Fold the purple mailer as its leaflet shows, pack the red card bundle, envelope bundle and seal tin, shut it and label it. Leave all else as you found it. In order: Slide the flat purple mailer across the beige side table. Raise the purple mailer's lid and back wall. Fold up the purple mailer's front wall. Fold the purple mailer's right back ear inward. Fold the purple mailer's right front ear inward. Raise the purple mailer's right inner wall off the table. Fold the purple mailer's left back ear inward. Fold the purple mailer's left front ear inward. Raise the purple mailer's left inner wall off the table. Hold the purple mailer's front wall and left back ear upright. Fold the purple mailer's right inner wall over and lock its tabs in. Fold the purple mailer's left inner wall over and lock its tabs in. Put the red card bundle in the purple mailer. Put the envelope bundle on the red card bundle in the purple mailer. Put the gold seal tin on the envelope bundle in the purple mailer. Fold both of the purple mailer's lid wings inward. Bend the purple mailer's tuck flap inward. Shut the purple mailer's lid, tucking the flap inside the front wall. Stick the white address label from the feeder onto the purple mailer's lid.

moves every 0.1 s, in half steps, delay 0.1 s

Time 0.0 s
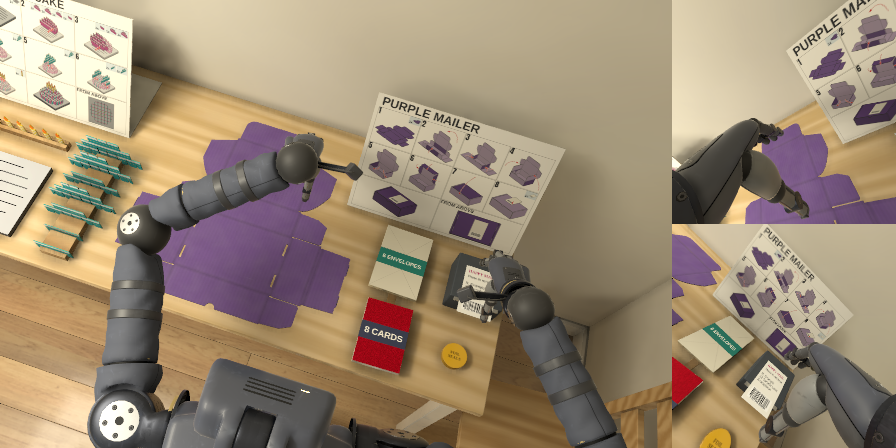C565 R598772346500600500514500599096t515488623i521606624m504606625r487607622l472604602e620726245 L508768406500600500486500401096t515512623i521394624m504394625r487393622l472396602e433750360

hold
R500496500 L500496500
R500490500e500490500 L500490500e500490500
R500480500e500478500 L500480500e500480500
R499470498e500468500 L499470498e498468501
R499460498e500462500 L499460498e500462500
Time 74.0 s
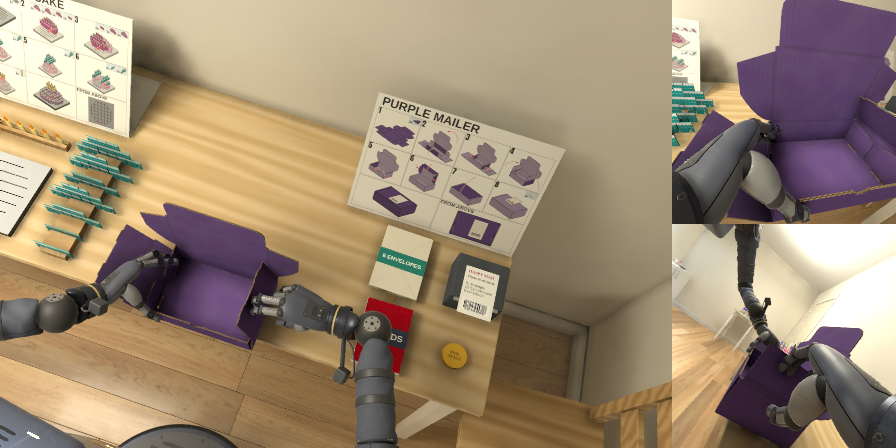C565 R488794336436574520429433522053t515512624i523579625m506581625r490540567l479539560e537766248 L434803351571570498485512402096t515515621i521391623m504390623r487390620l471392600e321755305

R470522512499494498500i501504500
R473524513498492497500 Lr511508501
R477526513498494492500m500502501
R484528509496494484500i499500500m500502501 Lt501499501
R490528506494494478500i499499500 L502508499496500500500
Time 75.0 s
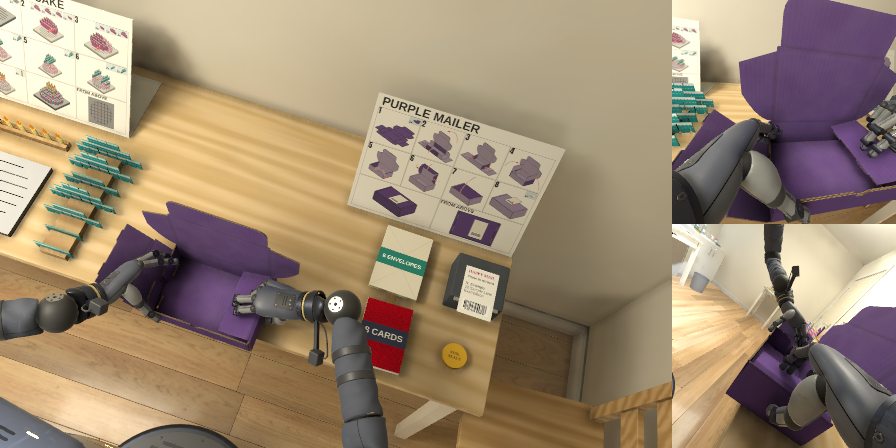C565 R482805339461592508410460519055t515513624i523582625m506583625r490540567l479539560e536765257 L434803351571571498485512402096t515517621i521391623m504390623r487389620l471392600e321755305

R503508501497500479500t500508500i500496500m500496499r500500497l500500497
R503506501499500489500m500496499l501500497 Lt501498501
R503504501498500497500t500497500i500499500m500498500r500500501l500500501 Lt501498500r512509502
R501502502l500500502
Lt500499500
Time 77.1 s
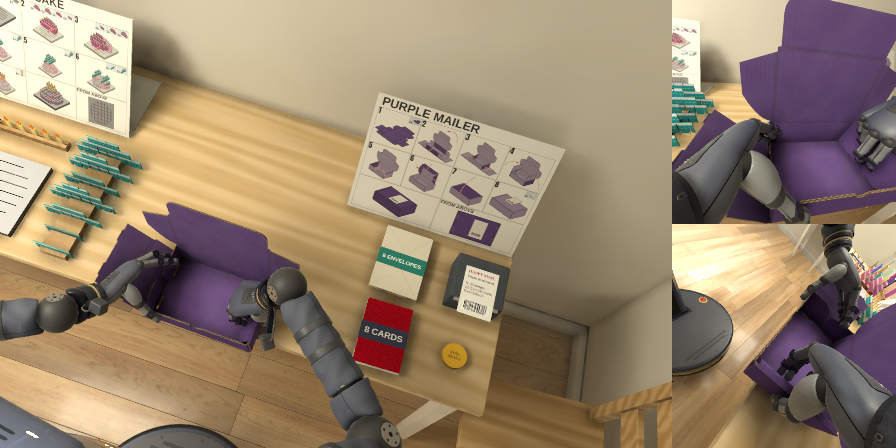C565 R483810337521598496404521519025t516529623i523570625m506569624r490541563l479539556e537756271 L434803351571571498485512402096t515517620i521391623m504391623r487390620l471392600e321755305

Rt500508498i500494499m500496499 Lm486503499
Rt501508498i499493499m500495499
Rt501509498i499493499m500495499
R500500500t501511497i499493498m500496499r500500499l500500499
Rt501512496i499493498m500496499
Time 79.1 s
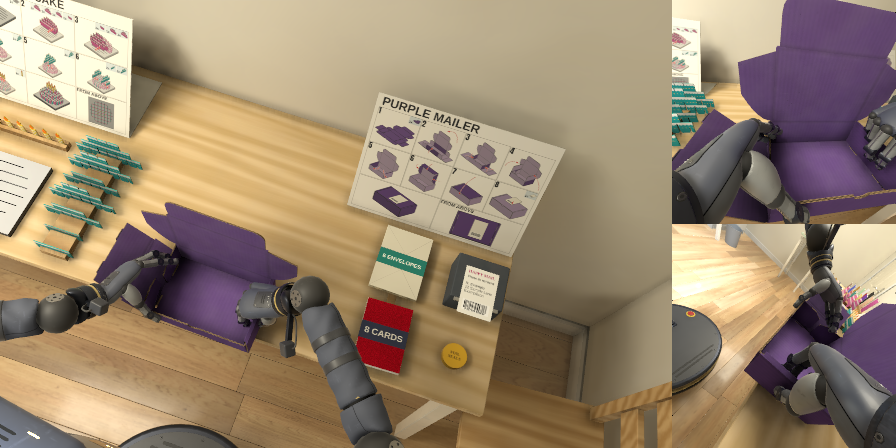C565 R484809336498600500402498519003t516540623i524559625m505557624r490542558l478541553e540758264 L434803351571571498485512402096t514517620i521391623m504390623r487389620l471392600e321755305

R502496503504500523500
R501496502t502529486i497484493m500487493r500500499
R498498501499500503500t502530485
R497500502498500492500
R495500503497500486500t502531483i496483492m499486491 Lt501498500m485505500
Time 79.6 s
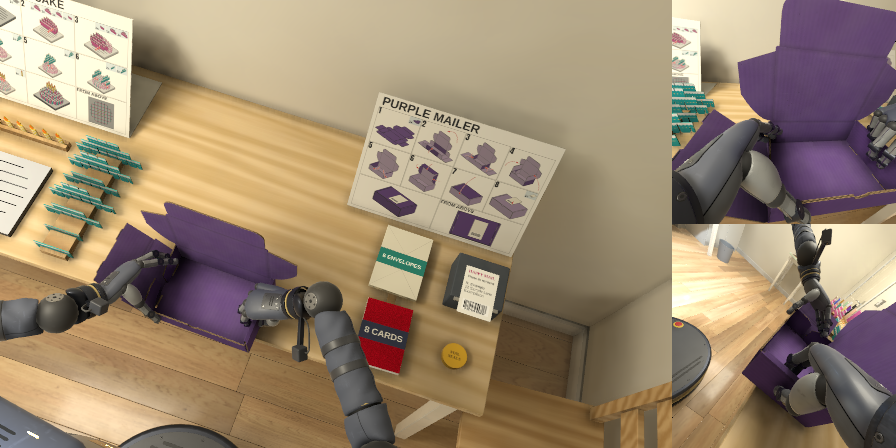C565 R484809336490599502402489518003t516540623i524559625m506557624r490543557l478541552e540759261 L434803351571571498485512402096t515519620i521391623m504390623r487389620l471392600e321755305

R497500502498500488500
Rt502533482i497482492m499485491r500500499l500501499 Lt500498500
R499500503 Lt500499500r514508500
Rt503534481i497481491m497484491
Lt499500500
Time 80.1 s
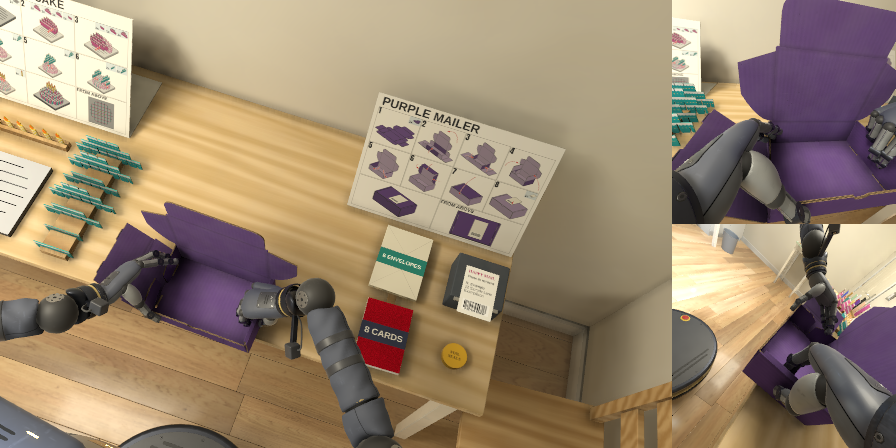C565 R484809337495600501402495519003t517540623i524559625m510557624r490543556l478542551e540758262 L434803351571571498485512402096t515517620i521391623m504390624r487390619l471392600e321755305

Rt501531483i498483492m496486492 Lt499501500
R497502502499502494500t501524489i501486495m499489494r500501499 L500508500499500498500
R496504500499502489500t500516494i501490497m500492496l500500499 L500506500502500499500r515509501
R494504497497502486500t498511496i499494498m499495497 L502504499503502498500r515508502
R495504496497502486500t497509497i499495498m499497498 L502502499503502498500m486504499
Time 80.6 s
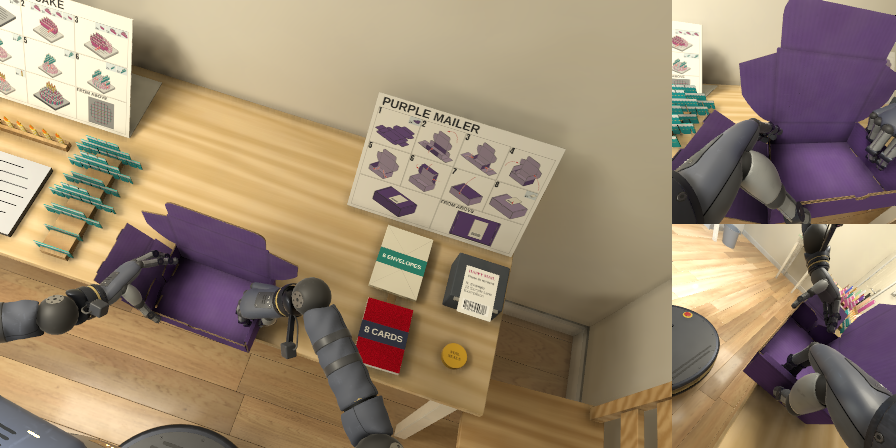C565 R484809336502600500402502520004t516538623i523559625m507557624r490544556l477542550e540758264 L434803351571570500485515402096t515519620i521391623m503391624r487390619l471392600e321756304

R496504497497502490500t497507498i500497499m499498499l501500500
R499504498497500495500t497506498i500498499m500499499 L503500501502500499500
R499504498t498505498i500499500m500499500 Lm487503498
Rt498504499i500499500m501500500
Ri500499500r500499500l500500501 Lm488502498r515507500
Rt499504499r500499501
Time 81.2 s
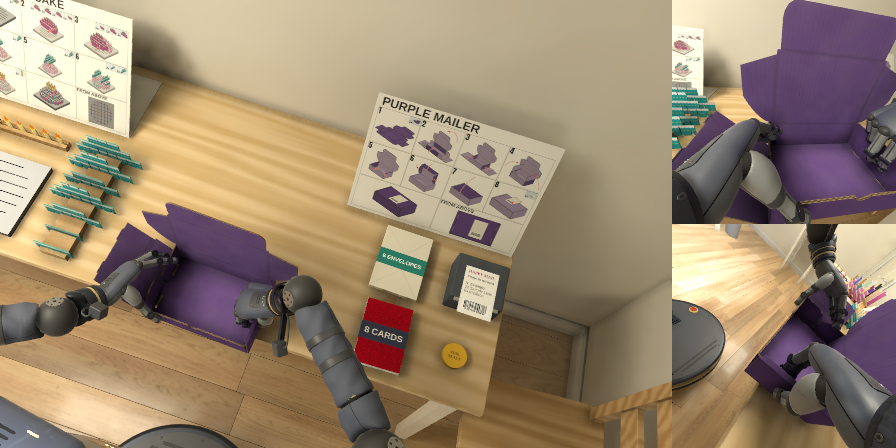C565 R483809336507600498402507521006t515537624i524559625m506557624r490544556l478542550e540758265 L434803351571570502486517402096t515519620i521391623m502392624r488390620l471392600e321757303

Rm499500500 Lt498499500m489501498
Rr500500501l501499501 Lm489501499
Rt500503499i500499500 Lm489500499
Rt500501500i500499500m501500500l500501500 L503500501502502499500
Rt500499500i500501500m501501500r500500499l500501499 L501500502503502498500t500499501i500502501m495499500r508506502l501503502
L501500502505502497500t500498501i501500500m496499500r507504501l501501500
L499500503
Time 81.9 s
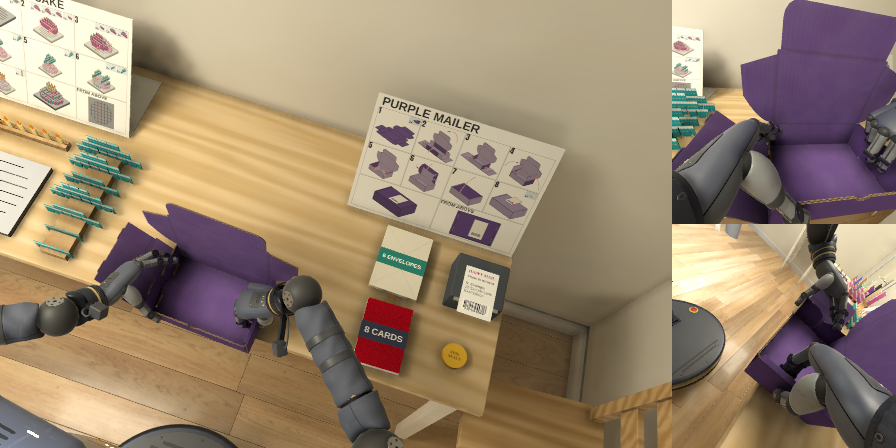C565 R483809336507600498402507521009t515535624i524560625m507558624r490543557l478542551e540758265 L434803352572570502486517403096t514519620i521391623m503391624r488389620l472393600e322757303

L499498503504500500500t500495501i500499499
Rt500502500m500502501r500497510l501497509 Lt500495501m496499499r506504501l500499499
Rt501506498i500497499m499500500r500498508l501497507 Ll499499500
Rr500499503l501499503 Lt499497501m497499499l499499500
Rr500501499l500501498 Li500501501m500501501r499508502l499501501
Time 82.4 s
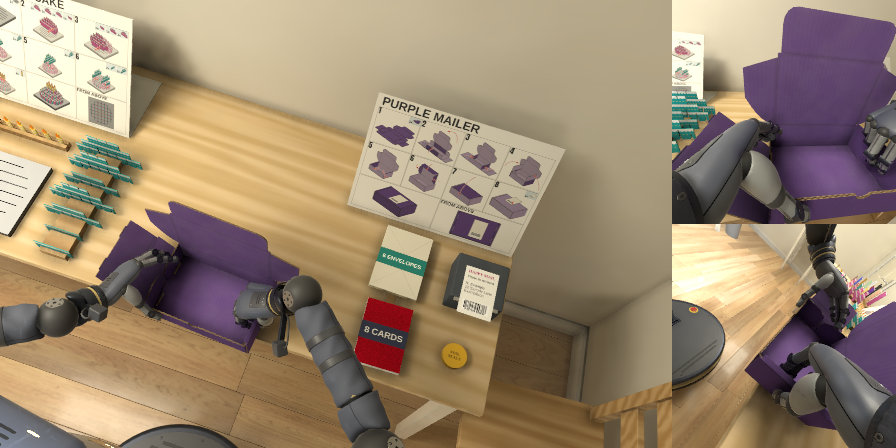C565 R483809336507600498402507521011t515535624i524561625m506560624r490540562l479539557e540758265 L434803352572569504485520403096t515515621i521391622m502391624r490389620l473396603e322758301

R502504499500500500500t500505499i499497499m500499500r500501498 Lt500496501i500503501m501503501r497507502
Rl500501498 Lr497504501
Rr500500499 Lm501503501r499502500
hold
Li500501501r500501500
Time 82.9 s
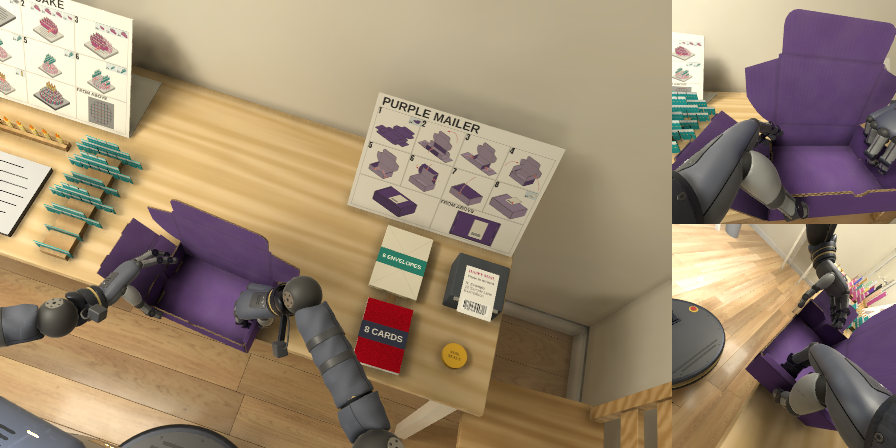C565 R483810336507600499402507521008t515536624i523561625m506559624r490541560l478541554e540758265 L434803352572569504485521403096t515512622i521394623m504393625r488396621l472397603e321758301

hold
hold
L501498497t501500501l500501500
Lt501501500i500499499r500501500
L501498497t501501500
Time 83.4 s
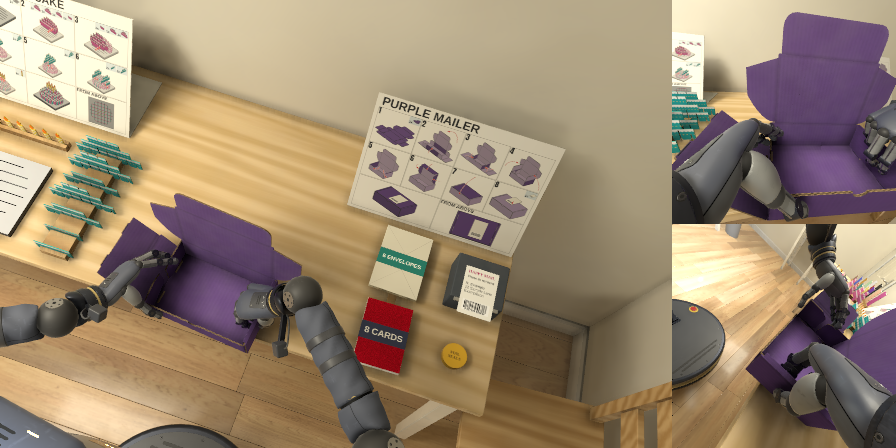C565 R483810336507600499402507521008t515536624i523561625m506559624r490541560l478541554e540758265 L434803352572569504485520403096t515512622i521395624m504393625r488396621l472398604e321758301

Lt500501500
Lt500501500i500498499m500498499r500493499l500494497
hold
Lt500501500i500498500m500498499r500495499
L501502502497500499500i500499500
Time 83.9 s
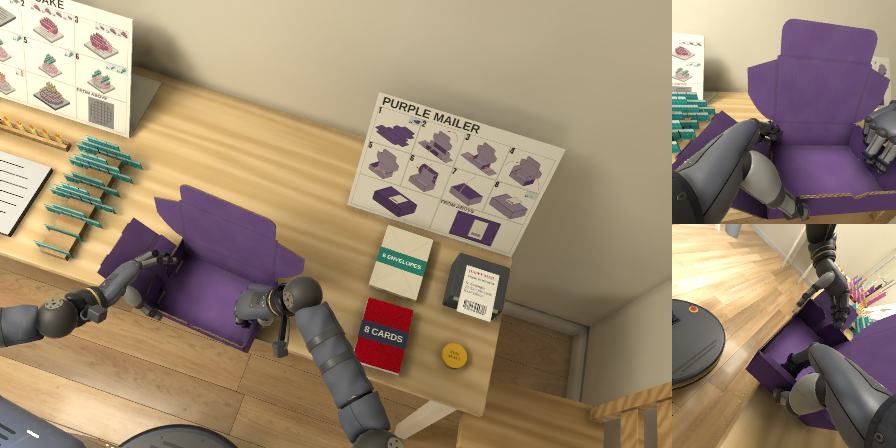C565 R483810336507600499402507521008t515536624i523561625m506559624r490541560l478541554e540758265 L434802351572569504485520403096t515514622i521393623m504392624r487391621l472393601e321758301

L502502503496500500500i500499500m500499500l500499499
L502502503l500500499
L500502504498500501500
L501502502t500501500l500499499
Ll500499499
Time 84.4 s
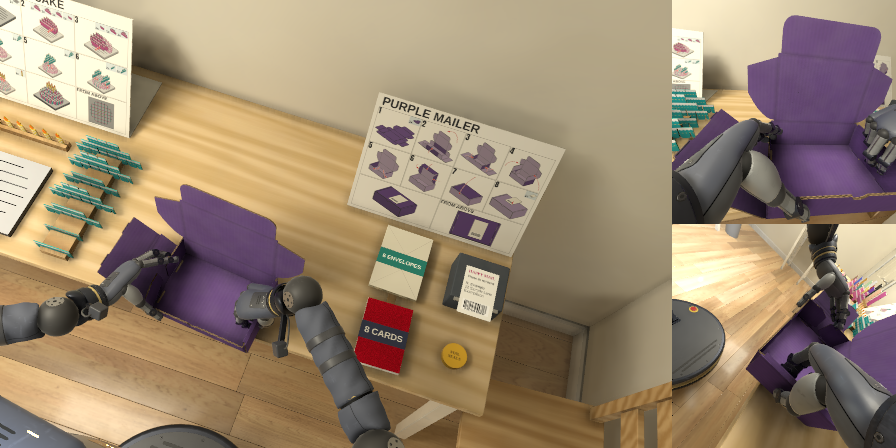C565 R483810336507600499402507521008t515537624i523561625m506559624r490541560l478541554e540758265 L434803352572569502485518403096t515515622i521391623m504391624r487390620l473395602e322757303

Ll500499500
R500500500 Lt501498500l500499500
Ll499498499
Lm499499499l499497498
Lr500501500l499498499
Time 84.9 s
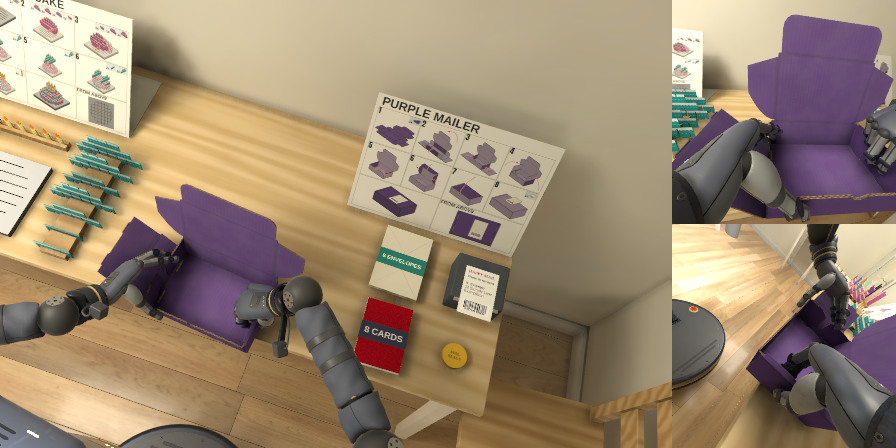C565 R483810336507600499402507521008t515537624i523561625m506559624r490541560l478541554e540758265 L434803352572570502485518403096t516515621i521391623m504391624r487390620l472395602e322757303

Ll500498499
Lr501501500
Lt499500500l500499499
R500502500500502500500 L501502502497500499500t499499500i500503501r500502501
R501502497500506500500 Lt500495501i500504501m500501500
R499504494501508502500 L501502502496500500500i500504501l499499500
R499508494501508502500 L501504502i500502501r500506502l499502501
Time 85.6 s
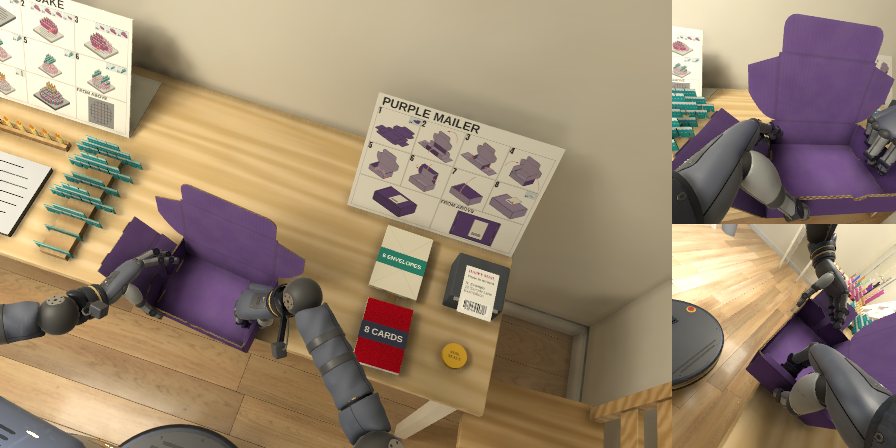C565 R483810336507600499403507523008t515537624i523560625m506559624r490541559l478541554e540758264 L435803352572569502485517403096t515513622i521394624m505391623r487390620l473396602e322757303

R500510496498506501500 Lt500498501
R502516495497504499500t500503499l500500499 L501502502
R502522495t500504499
R502530495499500498500 Lt500497501i500501500r501504501
R502534495496500497500r500500501
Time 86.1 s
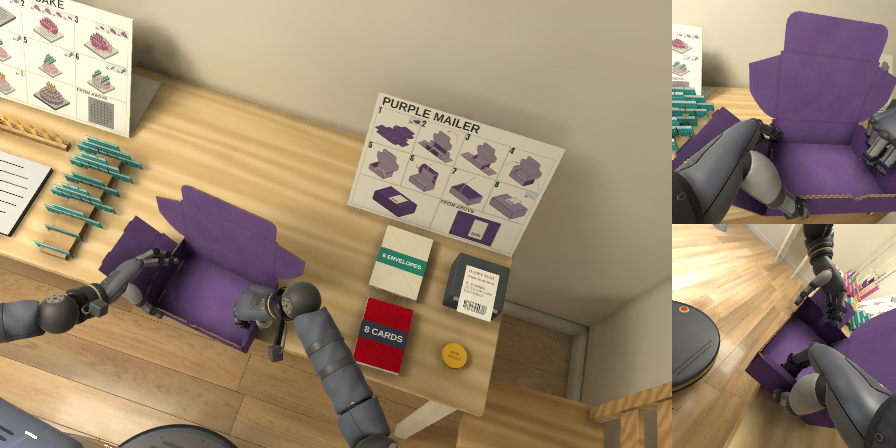C565 R483811335507600500404507527009t515535624i523560625m506558624r490542556l478541553e540758263 L434803352572570501485516402096t515512622i521396625m506392623r487393621l472398603e322757303

R503538494t501506498 Lt500496501i500502500m498501501r501506501l500501501
R505538493495500498500 Lt500496502i500502501m498506502r501507501l500502501
R506538494 Lt500494503i500505501m498507502r501511500l500505503
R507528492 Lt500495502
R507512492 Li500502500m499502500
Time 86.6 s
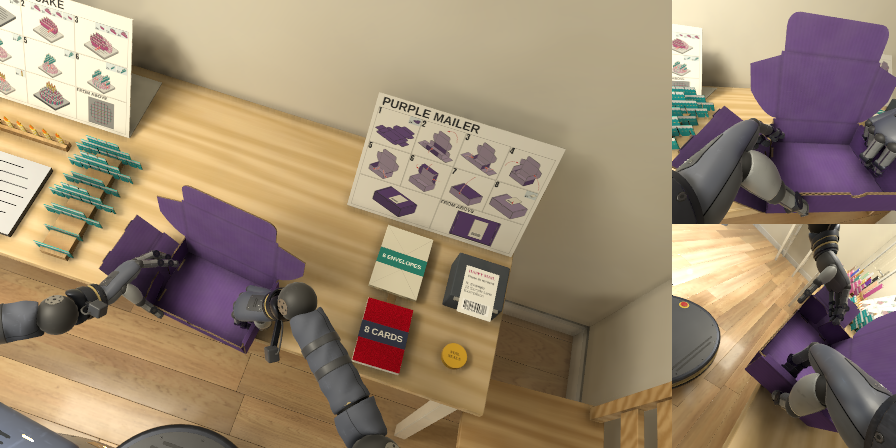C565 R482812336509600500404509527010t515533624i523558624m506558624r490542553l478541553e539759263 L434803352572569501485516402096t515510624i521401626m505397625r487400621l472401605e322757303

R508504493 Lt500497501
R506502494
R504502495497502504500t500505499 Lt500497501
R503504496i500497499
hold
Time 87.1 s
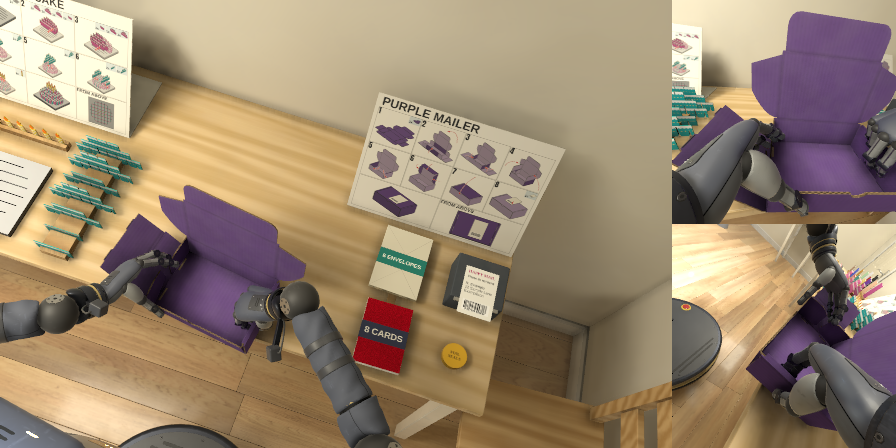C565 R483811335508600499404508527009t515535624i523560625m506559624r490543556l478541553e540758263 L434803352572570501485516402095t515510624i521401626m505398625r487402621l472403606e322757304

hold
R501512497
R503518496498502501500
R503524496497504499500
R503530496
R503536496496502500500t500506498i500499500
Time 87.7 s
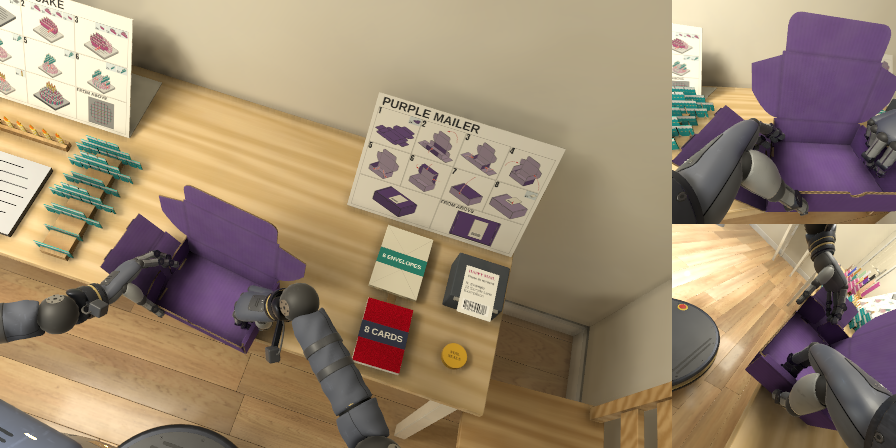C565 R483812335508600499405508529010t515534625i524559624m506559624r490543554l478541553e540759263 L434803352572569501485516402094t515509624i521401626m505398625r487403621l472403606e322757304

R503540494496504500500
R505540493
R507540492
hold
hold
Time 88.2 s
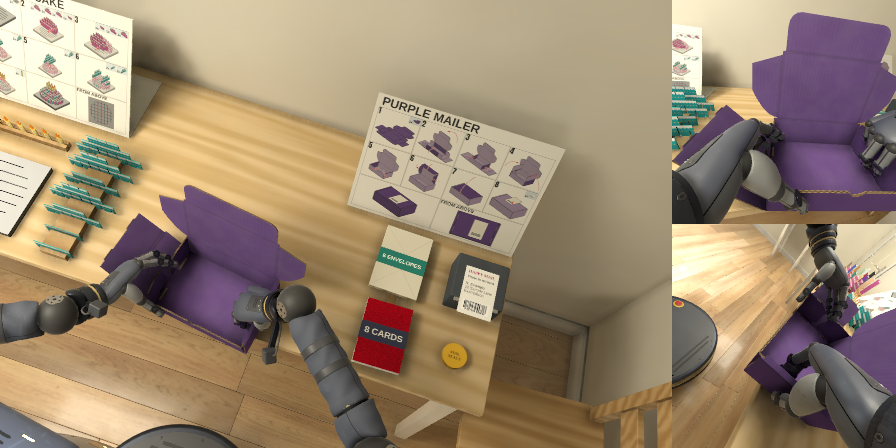C565 R482812336510600501405509531011t516532625i524558625m506559624r490542552l478541553e539759262 L434803352572569501485516402093t515508624i521401626m505398625r487403621l472403606e322757303

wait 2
R503502505500500500500
hold
R502506503
hold
Rl501500500 Lm499499500
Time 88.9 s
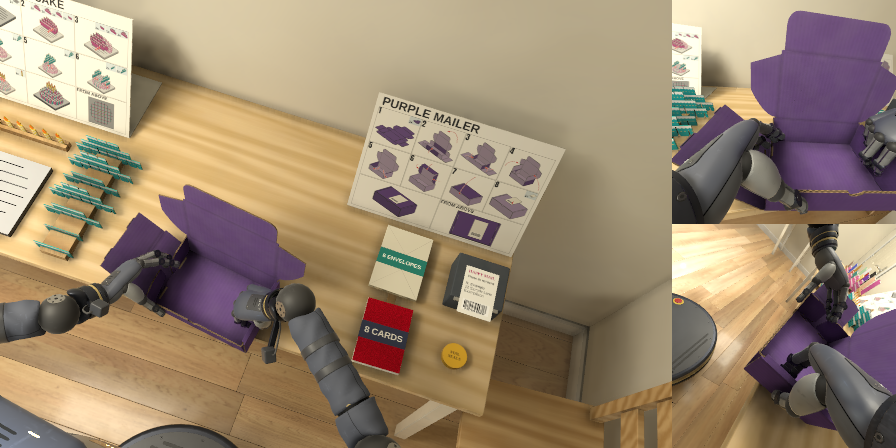C565 R483812336511599502405510530010t516533624i524559625m506559624r490543555l478541553e540759263 L435803352572570501485516402093t515508624i521401626m505398625r487403621l472403606e322757304

hold
R502516499495500503500
R503536494491502505500
R506552490490502506500
R508552489490502506500 Lt500505498i500492498m499495499r500489500l500491495
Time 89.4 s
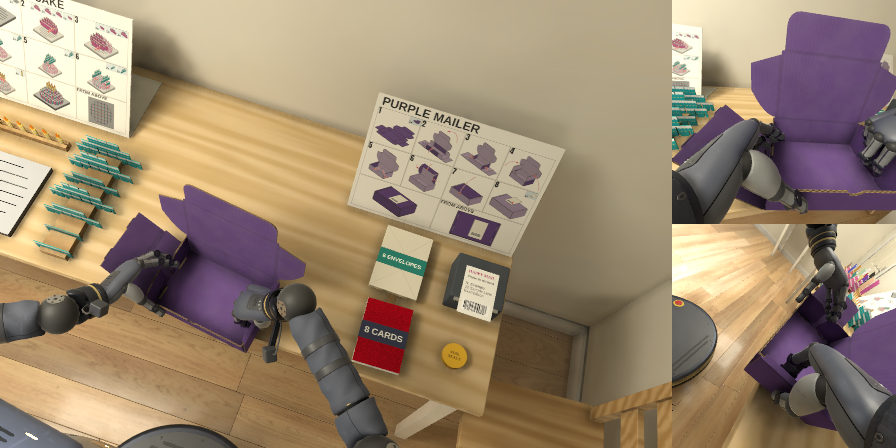C565 R482812336509600501405509531011t516532625i524559625m506559624r490543554l478541553e539759263 L434803352572569501485516402093t515508624i521401626m505398625r487403621l472403606e322757304

R508548489 Li500496499m499497500r500489501l500493496
Li500494499m499495500r500489499l500494497
Lt500503499r500496499
Ri500502501 Lm500499500r500499499
Ll500499500
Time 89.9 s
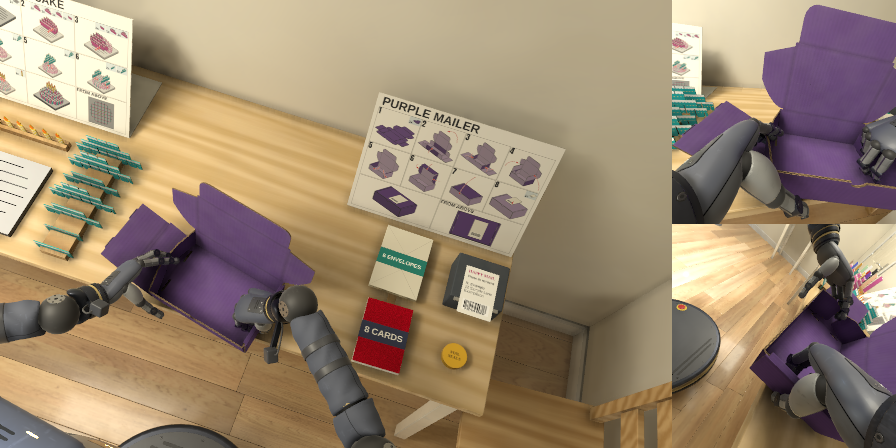C565 R482816335507600497405508531011t515531625i523556623m506558624r490543557l478541553e538760263 L435803352572570501485516402096t515513622i521393624m504392625r487391621l472395602e322757304

R501500502500500500500
hold
hold
Rt500508498
hold
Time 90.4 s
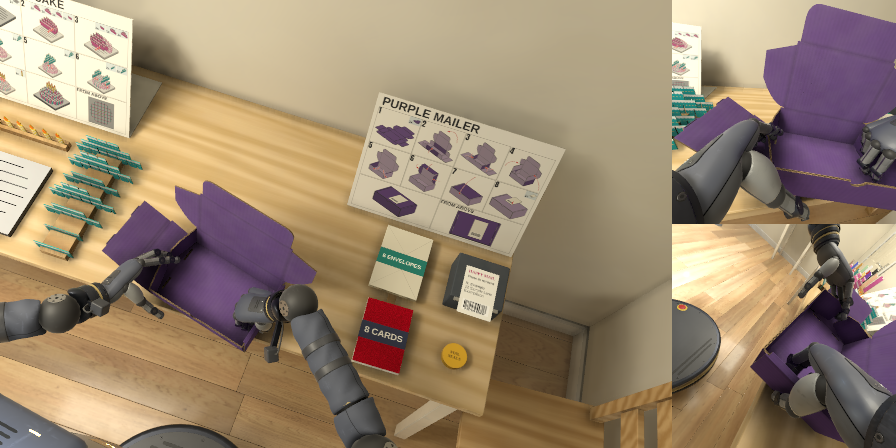C565 R483816336508600497405508530010t515532625i523557624m506558624r490543558l479541553e538760263 L435803353572570501485516402096t515514622i521393624m504392625r487391620l472396602e322757304

R500504500499502498500 Lr500501501
R500504500498504492500i500499500
R500504500495506487500
R500504500494508481500
R500504500494510481500
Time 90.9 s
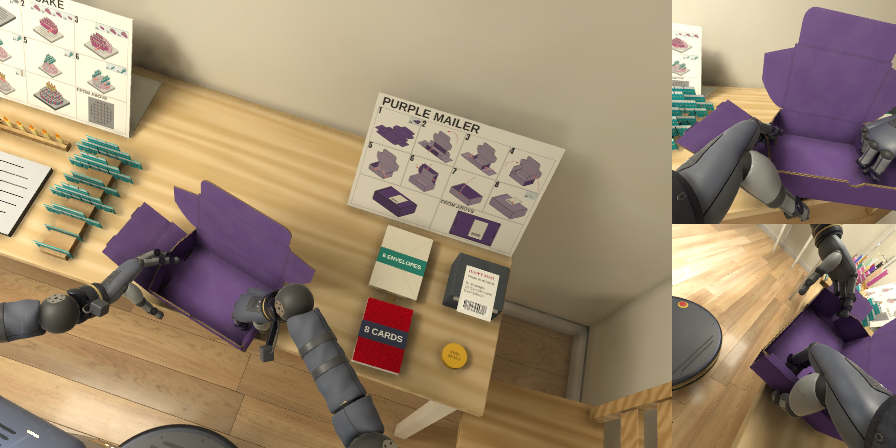C565 R483816335513599495406514532010t515533625i523557624m506558624r490543559l479541553e538760264 L435803352572570501485516402096t515514622i521393624m504392625r487392621l472396602e322757304

R500502500496508484500
R502502499497504490500
R502502499500502496500
hold
hold
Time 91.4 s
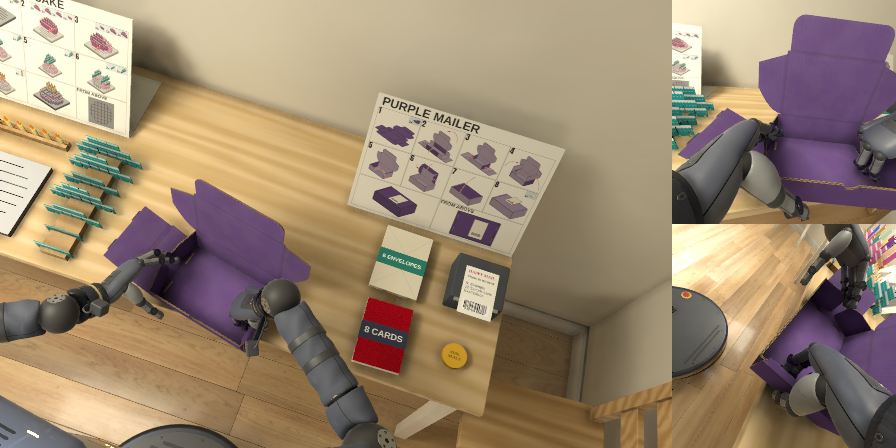C565 R483816335523597490410525537009t515534624i523557624m506558624r490542559l479541553e536760267 L435803352572570501485516402096t515514622i521393624m504392625r487392621l472396602e322757304

L499488503t500502499i500497499m500498499r500497498l500496497
L501474506t500504497i500495497m500496497r500495497l500494496
Rt501507498r500500499 L501472511498502501500t500504498l499494496
Rl500501499 L504478516493506504500i500496497m500497498l499496497
L506484527483512507500t500503498i500492495m500497498r500497498l500497498
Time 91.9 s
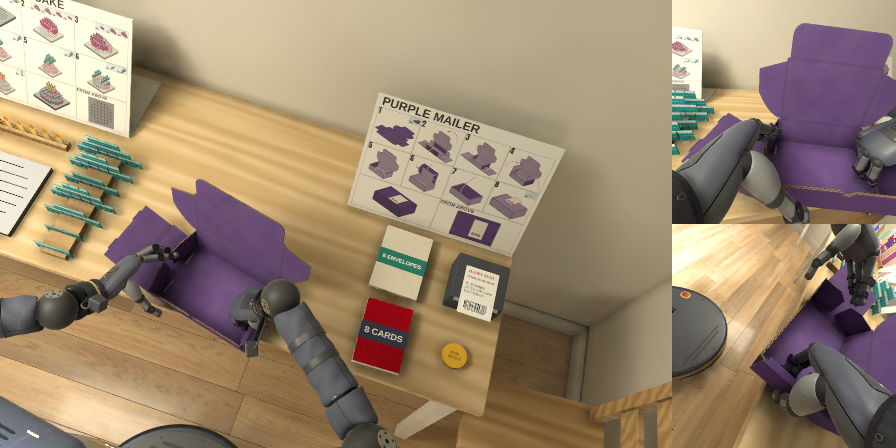C565 R483816335523597490411525537009t515534624i523557624m506558624r490542559l479541553e536760267 L435799353572570500485515402096t515517620i521391623m504389622r487388619l472391599e321754306

L509488536474518510500t500501499i500496497m500500501r500501500l500501500
L510490538472522511500t500504498i500492495m500496498r500497498l500497497
L510492534474522510500i501492495r500497498
L507500521487516505500i501492495l500497498
L506512506503508498500
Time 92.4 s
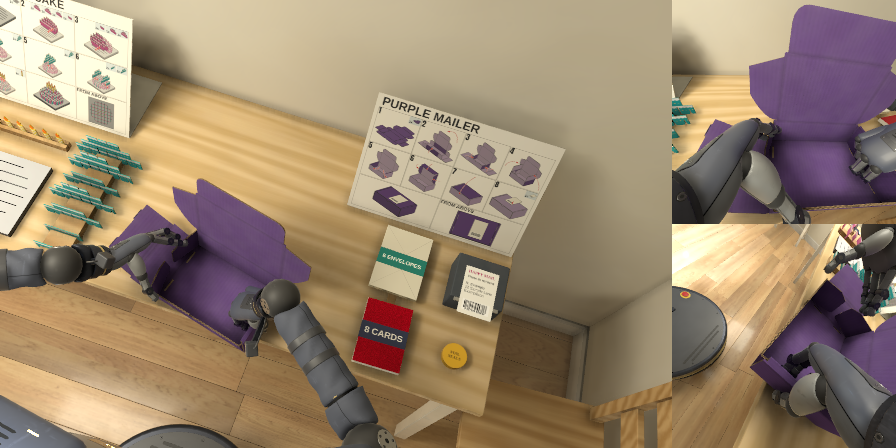C565 R483816335523597490411525537009t515534624i523557624m506558624r490542558l478541552e536760267 L437796361563573473468492406096t515522618i521386620m504384620r487384616l472387595e326736327

L502524492512502493500i500496497
L502526487516500491500
Rt500503499 L505526488516500491500
Rt500499500 L508526489513500490500i500498498m500502501r500502502l500501501
Rt500498500i500502500m500502500 L507522492509498492500t500499500i500497498m499502501r500502501
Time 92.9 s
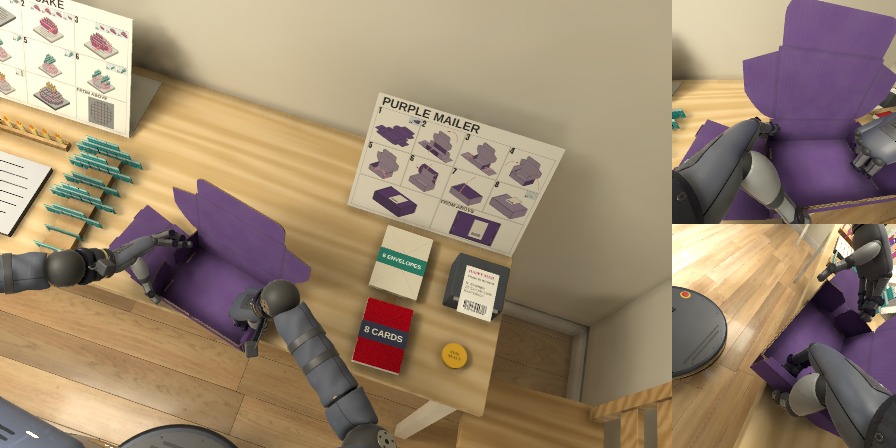C565 R483816335523597490411525537009t515533624i523557624m506558624r490542558l478541552e536760267 L438802360567571480465506406096t515522618i521385620m505383619r487382615l472387596e326746320

Rt500498500i500503500 L505516493507498496500i500501500m498502501
L503512498t500497501i500500499m497504502r501504502l500502502
L505508504t500499501i500503501m497502501r501502501l500501500
L504506507t500496502m497505503r501505503l500503502
Ri501502501 L503506505t500499500i500500499m497500500
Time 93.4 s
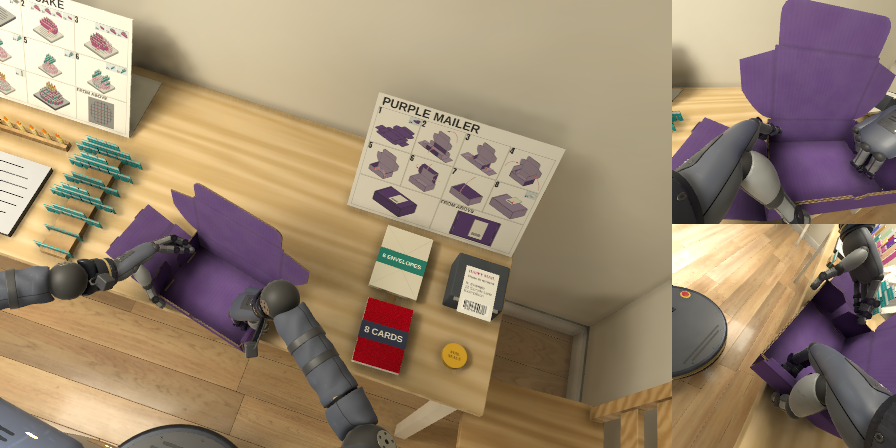C565 R483816335524597491411525537013t515531624i523558624m506560624r490542558l478541552e536760267 L439804359569570484466513407096t515520618i521391623m507386620r487385617l472389597e326751316

L502506503t500496501i500503501m497500500r500509504l500506505
Ri501503501 Lt500495502i500504502l500506505
Ri500503501 Lt500494502i501504501m497501500r501509503l500506504
Lm497501501
Lt500496501m497501501r502508502
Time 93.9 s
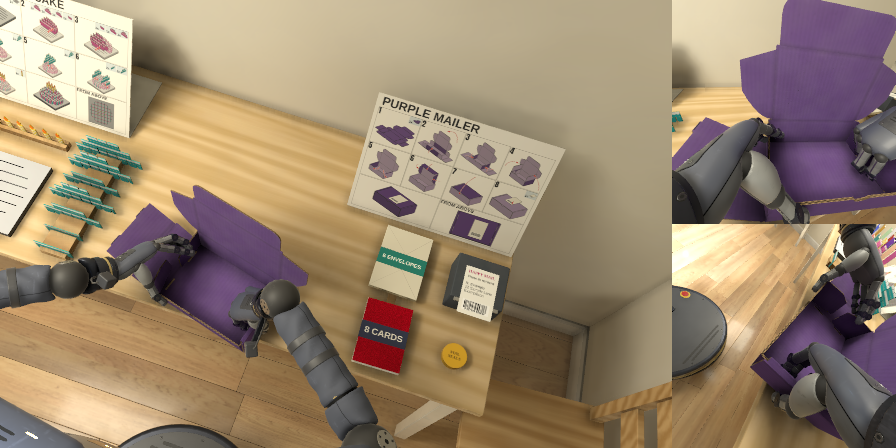C565 R483816335524597491411525537013t515531624i523559624m506560624r490542558l478541552e536760267 L439804360569570484466512407096t515517620i521399626m507388621r486389619l472397603e326751317

Lt500499501i500499500
Ri501503501 Lm497499500
Lt500501500i500499500
Ri501504501 Li500499500
R500504500500502500500t500498500i501506501m500502500 L502498503489504504500i500498500r502505501
R500502500500504500500t500499500i501505501m500501500 L501490506475508509500i500496498r502501500l500496498
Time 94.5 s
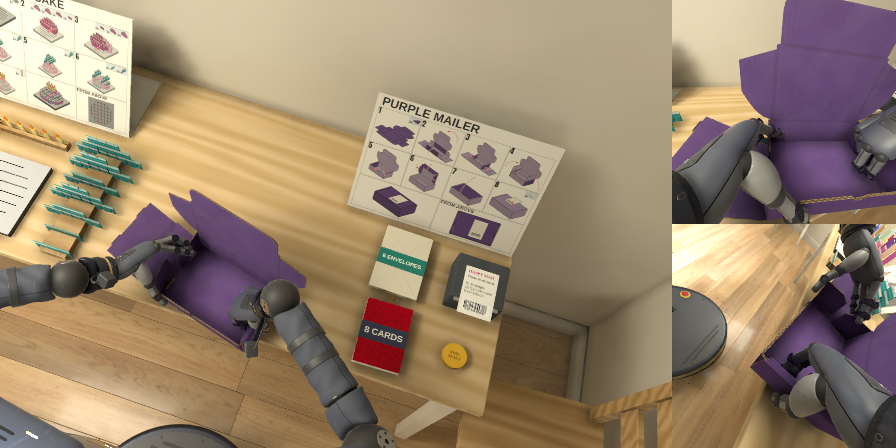C565 R483816335524597491411525537013t515531624i523559624m506560624r490542558l478541552e536760267 L439804360569570484466512407096t515518620i521398625m507390622r486392620l472398604e326750317

R501502502500506500500t500498500i500507501m500503500 L498486508468512513500i500493496m498499500r502498499e515408579
R503502501500506500500t500498500i500507501m500502500 L495486507468514513500i500493497r502497499l500496497e522406572
R503500501 L494490506473514513500t500501500i500499501m497503503r502503502l499500500e528414562
R500496500500502500500i501506502 L494496510482512508500r501504502e531424551
R501492502 L495502512487512505500t500499500i500501501m496500500r501505503l500501501e526452534
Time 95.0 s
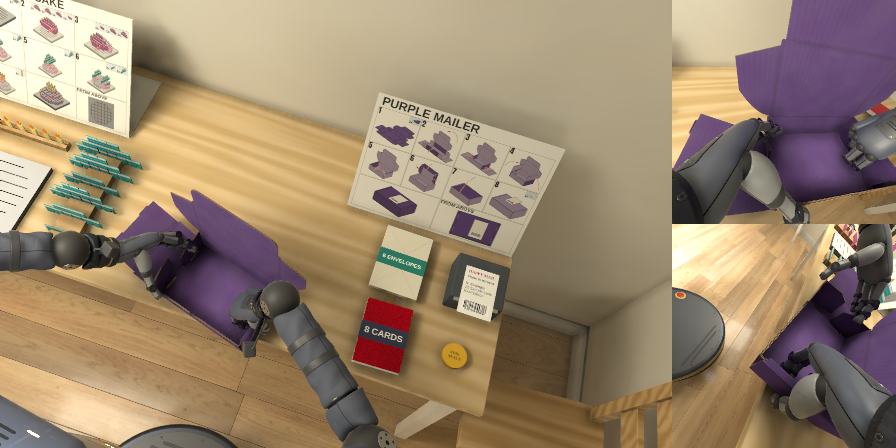C565 R483816335523597490412525540020t515528624i523564624m506563624r490542558l478541552e536760267 L438800361560571462456488411096t515517620i521391622m508389623r486388619l472394601e331730334

R501488502 L495504512489514504500t500495501i500501500m496500499r501507502l501503502e519484517
R501482502501500502500i500498500 L498504513489522501500t500495502e512524500
R503478501i500495499 L502504515491526500500l500502501e512546493
R504480503499500503500i499495499 L503506514491528500500t500498501i500501501m496497500r502504501l500501501e518544495
R503484501500500504500i499496499m500499500 L503506514494526501500t500498501r502504501e524530502
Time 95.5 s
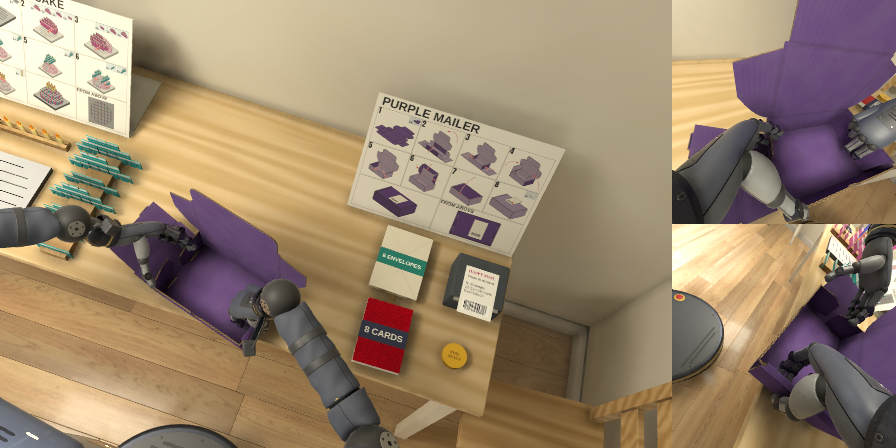C565 R483811335522597490412524541022t515528625i524566625m506564624r490542558l478541552e538759267 L437799365549569447441481421096t515513622i521394623m508395624r486394621l472399604e335730337

R503492501503500510500i499496499 L502508512497524502500i500503501m496498501r502504500l499500500
R504498500505500513500 L504508511498524501500t500498501l500501501
R506502499508500518500i500496499 L503510510498522501500
R508504498509500520500t501501500 L503510510497520502500t500497501i499501500m496498500r501502500l500502501
R505504497507500517500i500497499 L503510505497514502500t500494502i499506501m496503500r501506500l500504502
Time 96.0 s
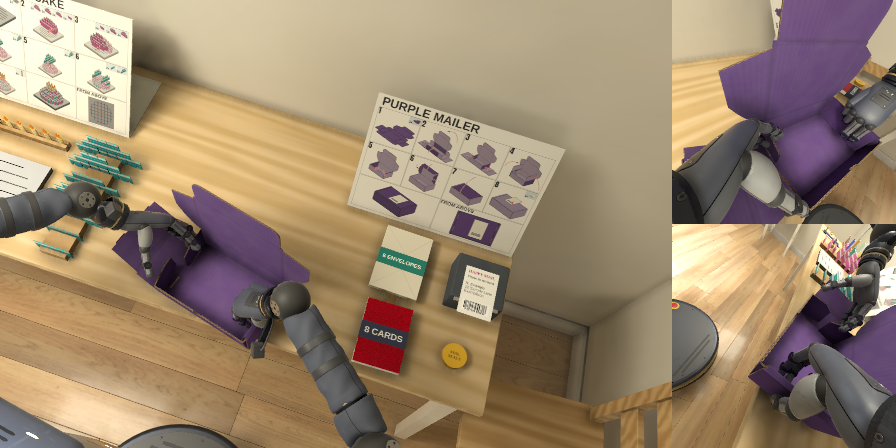C565 R483810335511599495410512542021t515527625i523563625m506563624r490542558l478541552e540759261 L437799368537569437425481436096t515511623i522397625m508397625r487400621l473401605e342734339

R504504500505500509500 L502510503497508504500t500494502
R501502502502500503500i500497499 Li500504501l500502501
Lm496500500
Li500501500m496499500
Ri499498499
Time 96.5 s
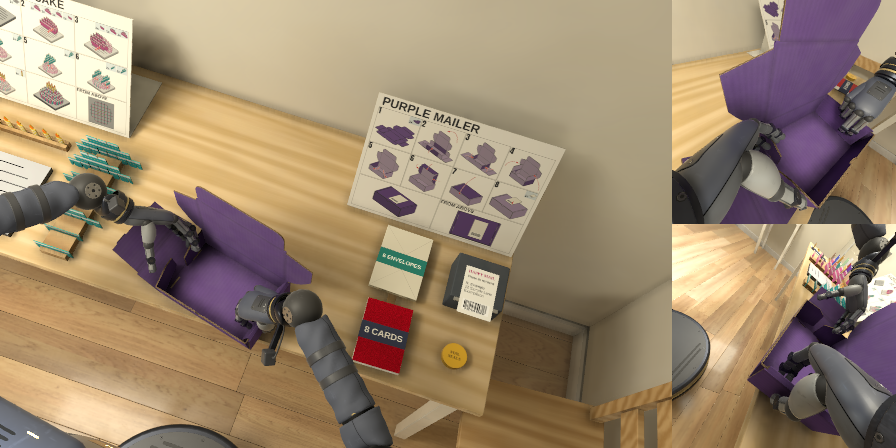C565 R484810335505600498409505542020t515527625i524562624m506563624r490542558l478541552e541759259 L437799369533569436422481440087t515504625i521402626m508402625r487405621l473404607e344734340

Rt500501499
hold
Rt500502499
hold
hold
Rt500502500
Ri500499500
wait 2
Rt500503500
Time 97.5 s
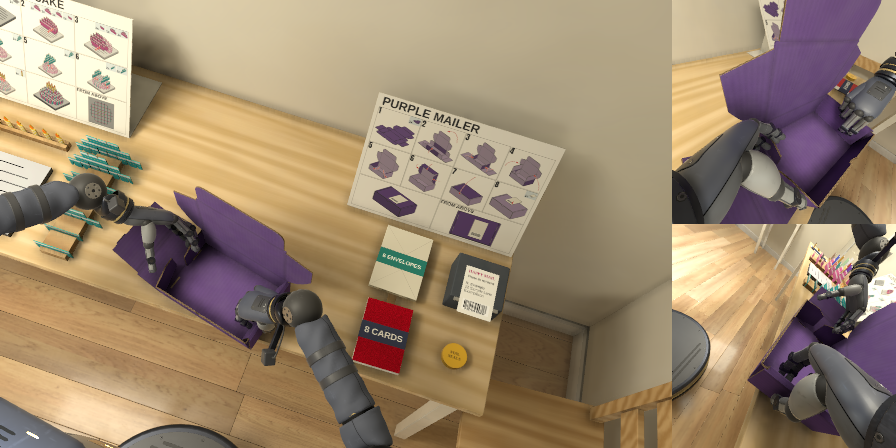C565 R484810335505600498409505542020t515527624i523563624m506563624r490542558l478541552e541759259 L437799369533569436422481440087t515504625i521403626m508402626r487405621l473404607e344734340

hold
hold
hold
Ri500498499
hold
hold
Rt500503499i500498500
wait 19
Ri500499499
hold
hold
hold
hold
Ri499498500
Rt499503499
hold
hold
hold
hold
hold
Rt500503500
hold
Ri501498500
hold
Ri500497499
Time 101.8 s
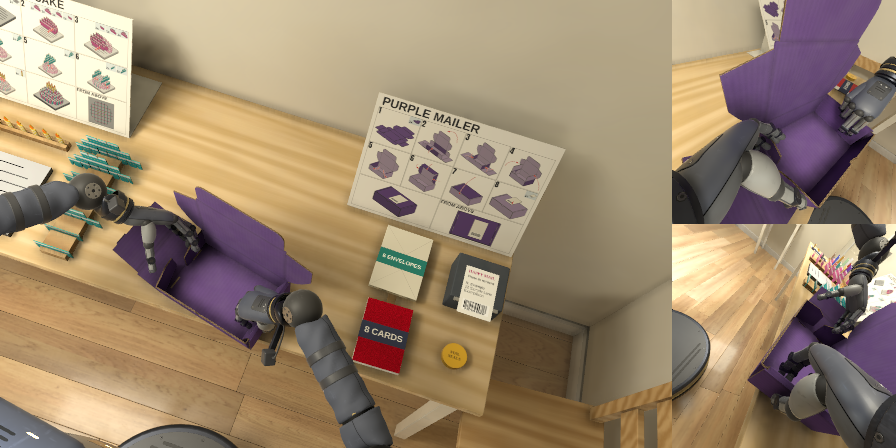C565 R484810335505600498409505542020t515528625i524563625m506563624r490542558l478541552e541759259 L437799369533569436422481440087t515504625i521403626m508402626r487405621l473404607e344734340

hold
Rt500503499
hold
hold
Ri500498500
hold
hold
Rt501503499i499499499
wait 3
